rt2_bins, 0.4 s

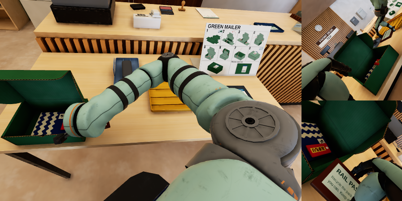R 413 -81 899, 0 -1 -100, 94 -33 1, 67, tips 12 -1 104, 18 78 105, 3 79 105. L 431 302 983, 23 -32 -92, -53 75 -40, 81, tips 13 10 103, 17 -89 104, 3 -89 105. Base. Head -41 46. Camera 121 -51 1355, 42 -45 -79, -64 -76 9

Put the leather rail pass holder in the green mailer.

0 169 189 126 128 128 104 90 128 128 128 128 128 128 128 128 128 128 128 128 128 128 128 0 128 128 128 128 128 128 128 128 128 128 128 128 128 128
